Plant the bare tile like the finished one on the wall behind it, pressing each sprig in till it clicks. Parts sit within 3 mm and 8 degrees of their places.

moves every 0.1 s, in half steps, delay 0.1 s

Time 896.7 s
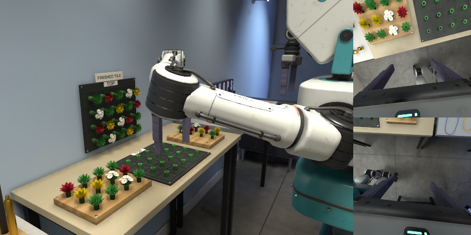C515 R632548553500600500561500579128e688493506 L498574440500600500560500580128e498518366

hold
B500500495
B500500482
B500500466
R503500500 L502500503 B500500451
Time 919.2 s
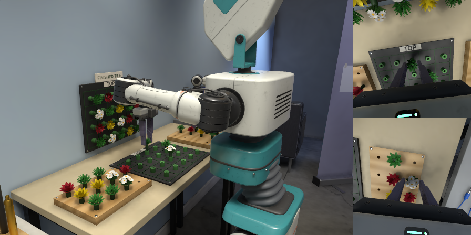C515 R529609611500600500552500585049e602545590 L466606534500600500553500585037e460532459

R500504500500500500497 L500520500
hold
R498502501500500500497 L500504500
L500498500500500500497
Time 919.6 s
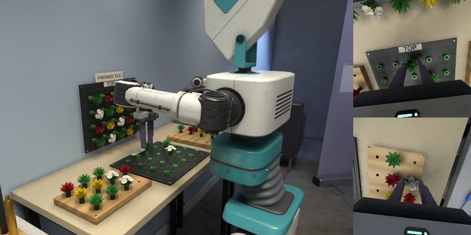C515 R529610611500600500552500585045e602545590 L466609534500600500553500585040e460534460

R498502501500500500497 L500496500
hold
R500502500500500500497 L500496500500500500507
hold
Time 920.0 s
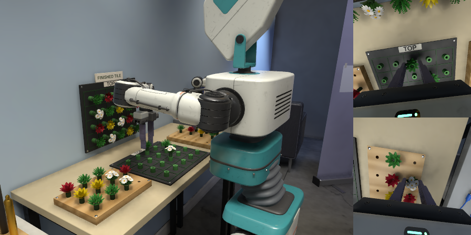C515 R529610611500600500552500585042e602545590 L466609534500600500553500585043e460534459

R500502500500500500497 L500496500500500500507
hold
R500502500500500500497
L500496500500500500507
R500502500500500500497
L500496500500500500510
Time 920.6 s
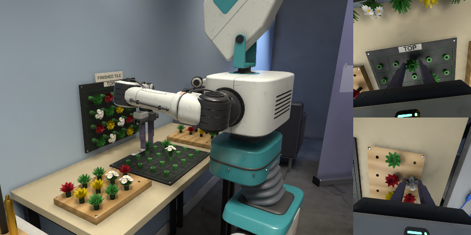C515 R529610611500600500552500585038e602545590 L466609534500600500553500585045e460534459

R500502500500500500497 L500496500500500500507
R500498500 L500498500
R500482500 L500482500
R500460500500500500497 L500462500
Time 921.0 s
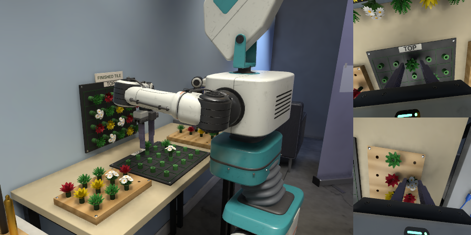C515 R529610611500600500552500585038e601545590 L466608534500600500553500585054e460534459

R500446500 L499448496
R496442495e494474502 L495448484
R481446477 L484464455
R462450456 L474484425e464484427
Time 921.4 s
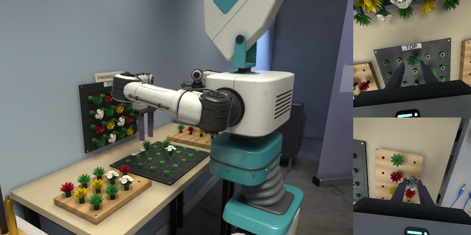C515 R529600611500600500552500585037e601542590 L465599532499600500553500585052e459529457

R449464441 L468496409e461490410
R442478436 L469500404e465494406
R441492434 L469502404
R440498432 L469502404
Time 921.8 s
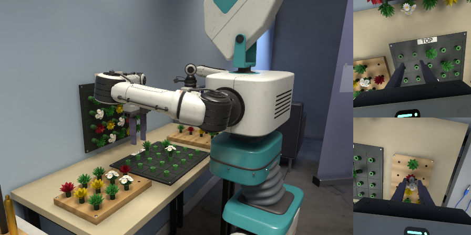C515 R517591597500600500552500585037e592538590 L458596512499600501553500585052e451527439

R440500430 L469500404
R442500431 L468500407
R442500431 L468500407e499502408
R440500432 L470500405e505502406
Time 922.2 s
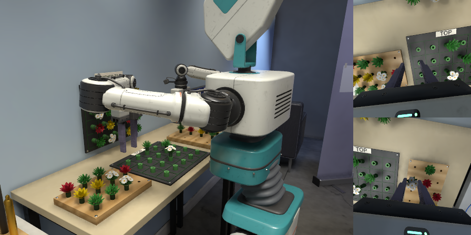C515 R504591582500600500552500585037e579539588 L451597491499600501553500585052e448528418

R440500432 L469500404e511508407
R440500432 L467500405e516510411
R440500432 L469500404e523508413
R440500432 L470500405
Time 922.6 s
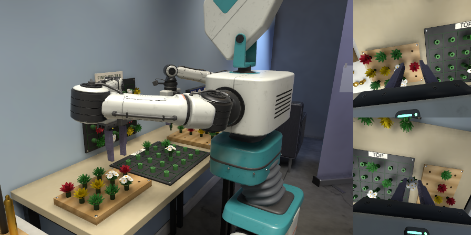C515 R491591567500600500552500585037e565538583 L444596470500600501553500585052e450529397

R442504431 L468500407
R443510433 L468502407
R450524443e449504465 L471504414
R459534455e463506470 L476508428
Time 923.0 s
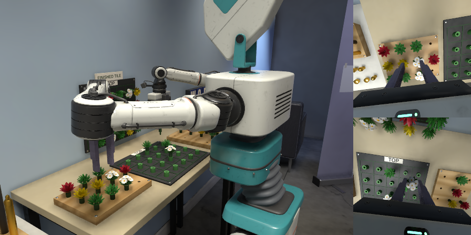C515 R479593553500600500552500585037e551538575 L437597449500600501553500585052e457533378

R477530475 L486512458
R494522492 L495516486
hold
R501504502
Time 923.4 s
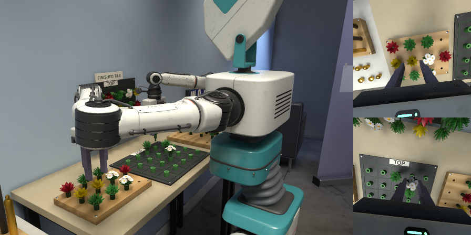C515 R475599548500600500552500585037e546540571 L435600442500600500553500585052e462535371

hold
hold
R500518500 L501522502500500500497
R499534498 L500542500
R499538498 L499548498
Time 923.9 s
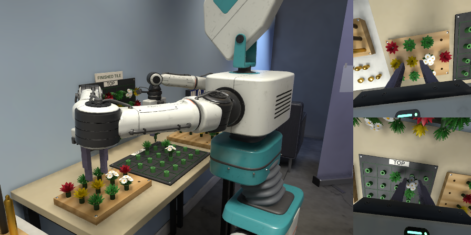C515 R474600548500600500552500585037e546541571 L435601442500600500553500585052e461535371

R499532498 L500540500
R500534500 L500524500
R501532502 L500512500
R501520502 L500504500500500500497
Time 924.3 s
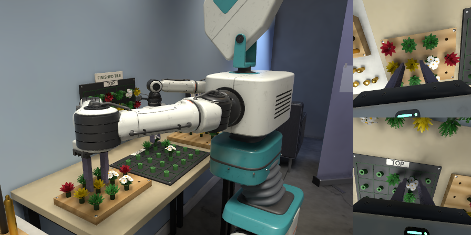C515 R474608548500600500552500585037e546545571 L435609442500600500553500585050e461537372

hold
R500504500500500500507 L498500501500500500497
R500498500500500500507
R500496500500500500507 L500500500500500500497
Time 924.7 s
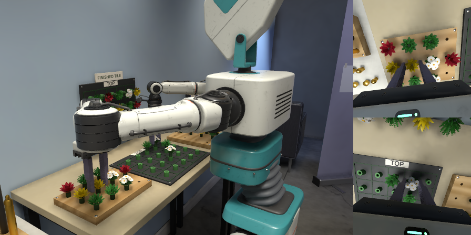C515 R474609548499600500552500585041e546546571 L435610442500600500553500585045e461537372

hold
R500496500500500500507 L500500500500500500497
hold
R500496500500500500507 L500500500500500500497
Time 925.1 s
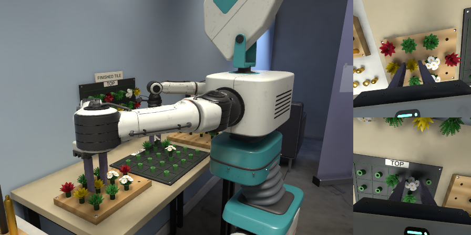C515 R474609548500600500552500585045e546546571 L435610442500600500553500585042e461537371

hold
L502500499500500500497
hold
L500500500500500500497
R500496500500500500510
R500496500500500500507 L500500500500500500497
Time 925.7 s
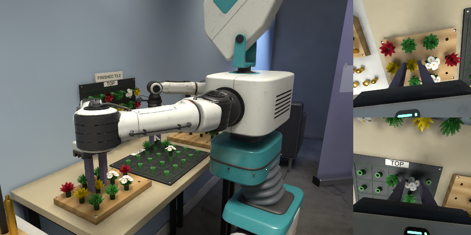C515 R474609548500600500552500585045e546546571 L435610442500600500553500585039e461537371

R503498500 L500498500
R503482500 L500480500500500500497
R504464505 L500460500
R515458516 L501448502
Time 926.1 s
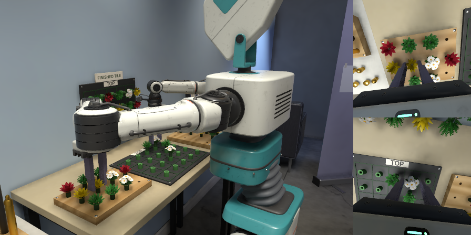C515 R474607548500600500552500585054e546545571 L435608442500600500553500585038e461537371

R527462530 L502444506500500500497
R536470538 L515442531e487478522
R541478542e540486530 L530448557e473474545
R542486543e544488529 L542466576e467476559
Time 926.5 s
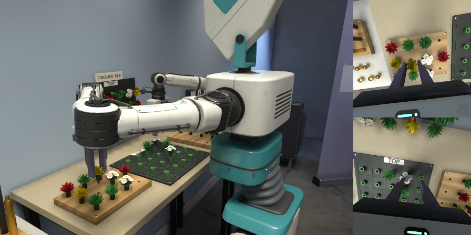C515 R478599552499600500552500585052e551542575 L435598443500600500553500585037e460534373

R543492545 L547484587e465476571
R543498545 L549494590e467478579
R543498548 L551498592e470482584
R545500547 L551500592e475482588
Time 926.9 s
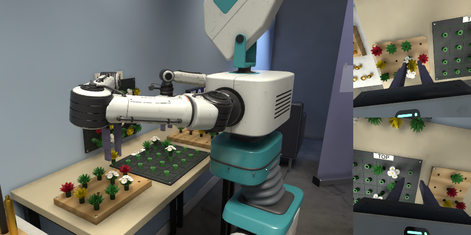C515 R489597563499600500552501585052e562540582 L446591463499600500553501585037e453528388

R543500545 L548500591
R543502545 L548500591
R543502545 L549500590
R545500547 L548500591
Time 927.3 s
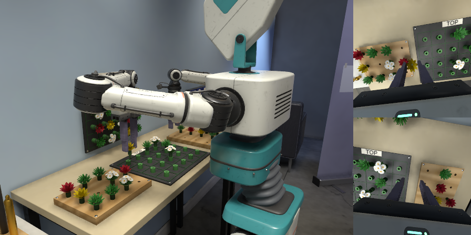C515 R498597573499600500552501585052e572541586 L457591483499600499553501585037e448525408

R543498548 L549500593
R542500546 L551500592e513488595
R543500545 L549500590
R543500545 L547502590
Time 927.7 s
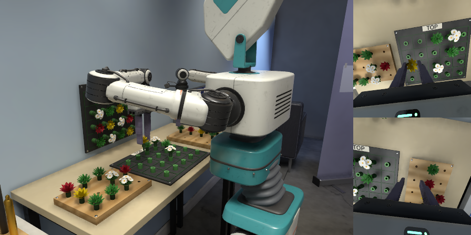C515 R508597584499600500552501585052e582541589 L468591503500600499553501585037e450523430

R543502545 L545510588
R543506545 L540524575
R539508543e540494503 L530534557
R525510527 L515530531
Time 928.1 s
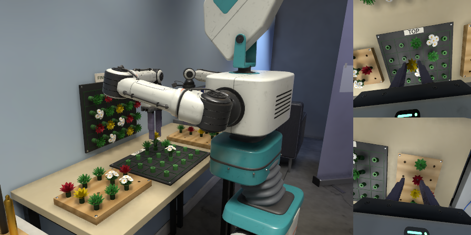C515 R518597594499600500552501585052e592542590 L478594521500600499553501585037e456525450

R509514508 L504520509
L499510498
L499504498
hold
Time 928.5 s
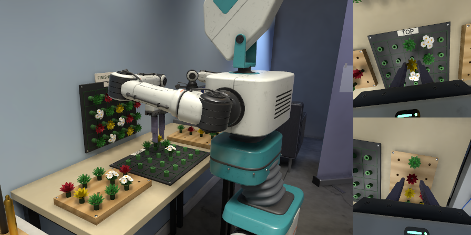C515 R521600597500600500552501585052e595541590 L480599525500600500553500585037e457527454

R500500500
R500504500500500500497 L500502500
R500522500 L500518500e500500500
R500540500 L500534500
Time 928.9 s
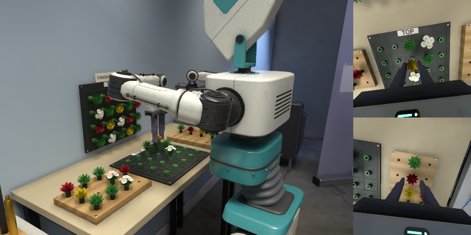C515 R521600597499600500552500585052e595542590 L480599525500600500553500585037e457527454

R500546500 L500536500
R500540500500500500497 L500534500
R500524500500500500497 L500532500
R500512500500500500497 L500532500
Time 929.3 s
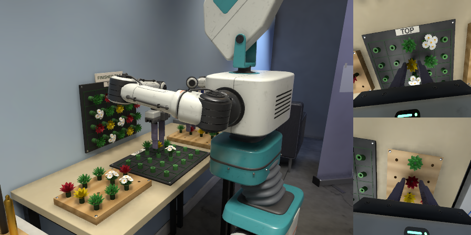C515 R521609597500600500552500585047e596545590 L480607525500600500553500585037e457530454

R500506500500500500497 L498520501
hold
R500506500500500500497 L500504500
L500498500499500498497
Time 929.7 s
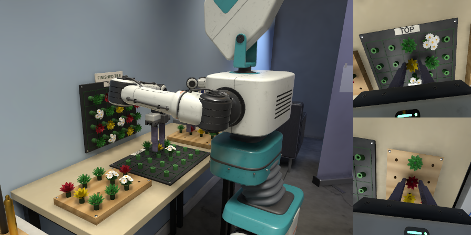C515 R521610597500600500552500585044e596545590 L480609525499600500553500585041e457532454

R500504500500500500497 L500496500
hold
R500502500500500500497 L500496500500500500507
hold
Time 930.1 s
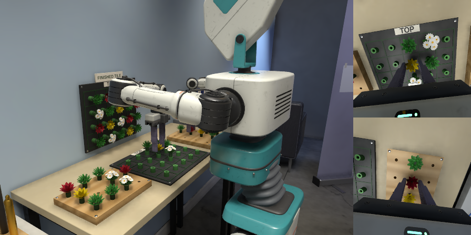C515 R521610597499600500552500585041e596545590 L480609525500600500553500585043e457532454

R500502500500500500497 L500496500500500500507
hold
R500502500500500500497
hold
R500502500500500500497 L500496500500500500507
L500496500500500500510
R500502500500500500497 L500496500500500500507
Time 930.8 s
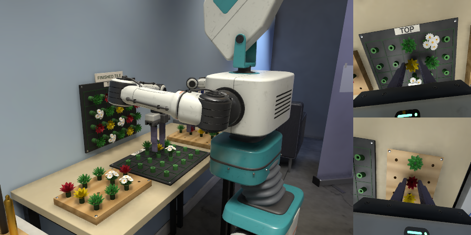C515 R521610597500600500552500585038e596545590 L480609525500600500553500585045e457532454

R500500500 L500498500
R500482500 L499482498
R500462500500500500497 L499462498
R500446500 L494450492
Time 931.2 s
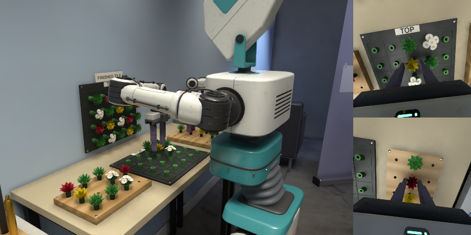C515 R521609597500600500552500585037e596545590 L480607525500600500553500585052e457531454

R498444494 L484450482
R488456464 L465466459e482478456
R480472430 L448482436e472484429
R475484412 L438494424
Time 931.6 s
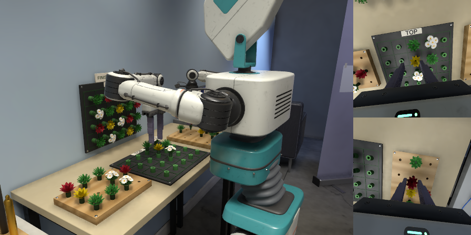C515 R520598594499600500552500585037e594541590 L476597521500600500553500585052e455526448

R475492409 L433498420
R476500411 L433502420
R477502412e455496493 L433502420
R475500412e455492493 L434500417
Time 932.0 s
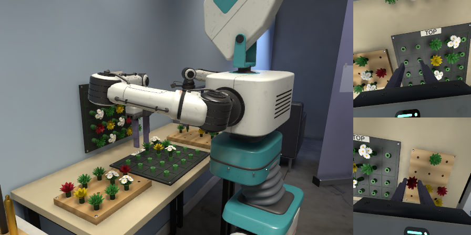C515 R514596574499600501552500585037e587541590 L462597504500600501553499585052e449527429

R475500412 L434500417e498502420
R476500411 L433500420e502502422
R476498411 L434498422e506504424
R476502411 L433502420e509508428
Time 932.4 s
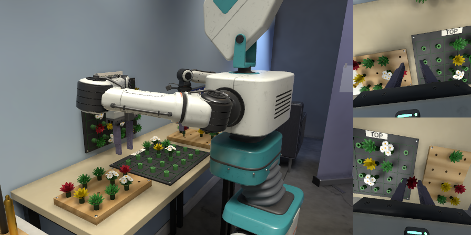C515 R509595555500600501552500585037e576540587 L447596486500600500553499585052e448528410

R475502412 L433502420
R476504418 L439504428
R480506430 L452508441
R489512458 L473512467
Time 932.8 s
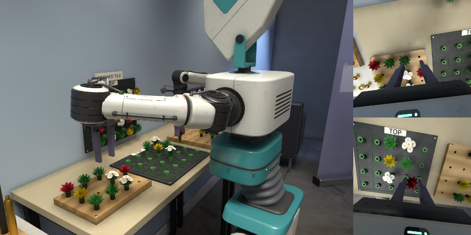C515 R504596536500600501552500585037e562540582 L433597469500600500553499585052e450530395

R496516488 L492514489
R500512500 L500510500
hold
hold
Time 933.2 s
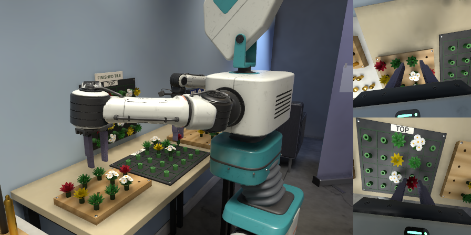C515 R502599531500600500552500585039e558541580 L429599464500600500553500585052e451531392

L500500500
R501502502500500500497 L500504500500500500497
R500516500 L500522500
R500532500 L500540500
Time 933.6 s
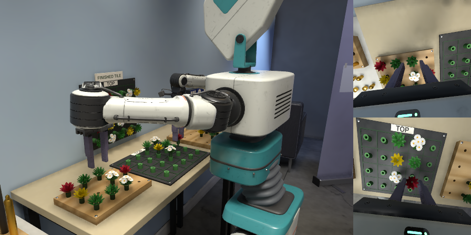C515 R502599531500600500552500585042e559542580 L429600465500600500553500585052e451531393

R500538500500500500507 L500544500500500500497
R500534500 L500538500
R500532500500500500507 L500524500501500502497
R500532500 L500514500
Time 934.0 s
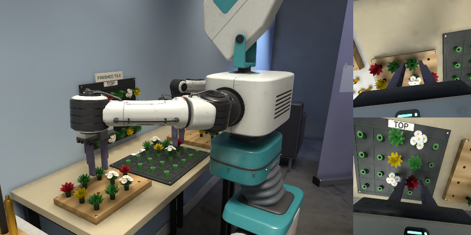C515 R502606531500600500552500585045e559545580 L430608465500600500553500585047e451535393

R498520501 L500512500500500500497
R498510501500500500507
R500504500 L500506500499500498497
R500498500
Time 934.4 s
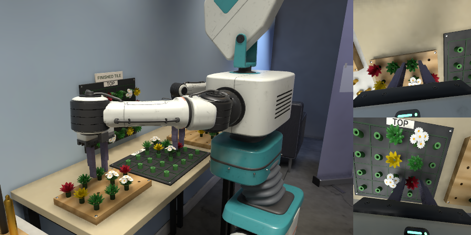C515 R503609531499600500552500585045e559547580 L430609465499600500553500585043e451535393

R500496500 L500504500500500500497
hold
L500504500500500500497
Le500492503
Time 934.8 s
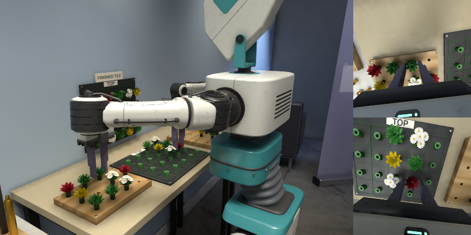C515 R503609531500600500552500585046e559547580 L430610465499600500553500585041e451535393

L500504500500500500497
hold
R498496501500500500510 L500504500500500500497
R498496501500500500507
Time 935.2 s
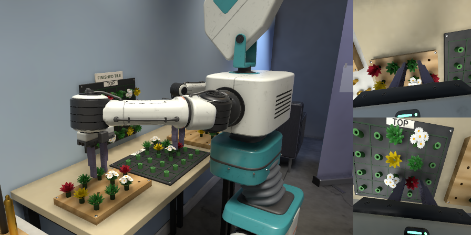C515 R503609531500600500552500585046e559547580 L430610465499600500553500585039e451534393

L500504500500500500497
hold
R500498500 L500500500
R501482502 L500484500500500497497
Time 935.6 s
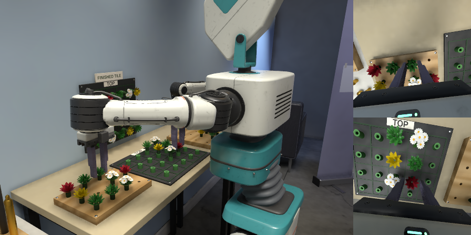C515 R502608531499600500552500585053e559547580 L430610465499600500553501585038e451534393

R504464505 L500462500
R511458519 L500446500
R519462533 L505442504
R527470547 L530446517
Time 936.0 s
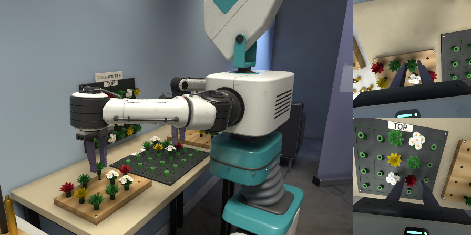C515 R503602532499600500552500585053e561544581 L430603465500600500553500585037e451532393

R530478555 L559454533
R534486559 L581470545
R535494561 L594484553e493476540
R534498562 L598496555500500500500e492476553
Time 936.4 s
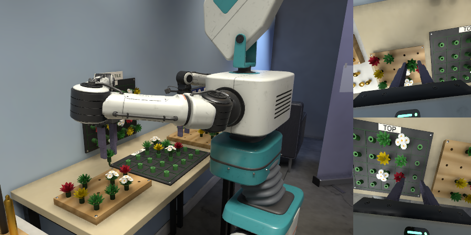C515 R510597544499600500552501585053e571542586 L441593471500600500553500585037e450529396

R532500561 L598498555e491486559
R534500559 L598500555e493490568
R535500561 L596500553e496488572
R535500561 L596500553e500486577
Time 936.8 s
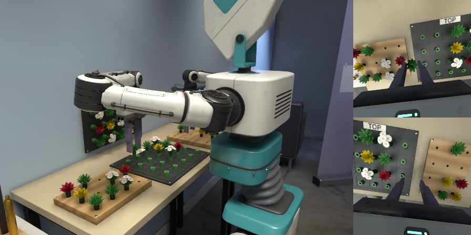C515 R516597556499600500552501585053e585542589 L459592481499600500553500585037e449525409

R534500559 L598500555
R532500561 L598500555
R534500562 L598502555
R534500562 L598502555
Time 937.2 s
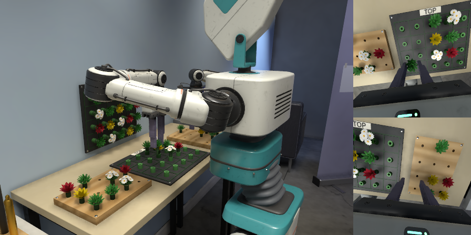C515 R525597570499600500552501585053e597542590 L483592495499600500553500585037e450522428

R535502561 L594506553e532490593
R535506561 L581516545e532496581
R532508556 L561526535e528502561
R518512534 L533526518e515510534
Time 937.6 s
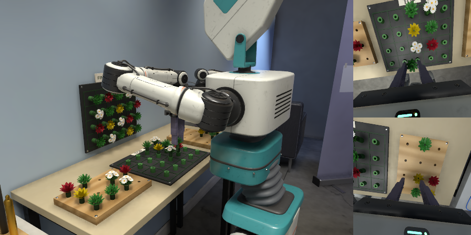C515 R532597584499600500552501585053e607542590 L503594506499600500553501585037e456520448

R506514511 L509518506
R500510500 L500510500
hold
hold
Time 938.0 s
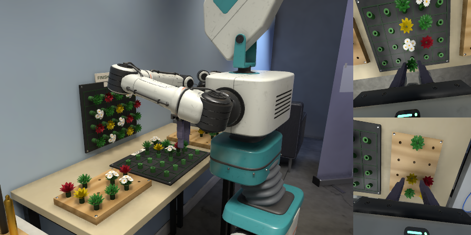C515 R535600588500600500552500585053e610542589 L508598508500600500553500585037e458521453

hold
R499520498500500500497 L500518500
R499542498 L500534500
R500548500 L500538500
